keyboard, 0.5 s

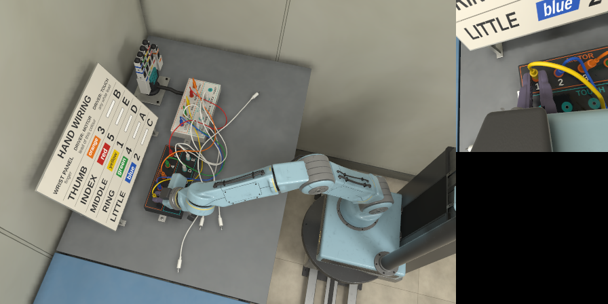R -206 1221 425, -76 61 22, 27 0 96, 10. Base. Camera 1296, 1 90 43, 100 -1 0

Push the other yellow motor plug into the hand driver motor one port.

> a1 f15 w1 x10
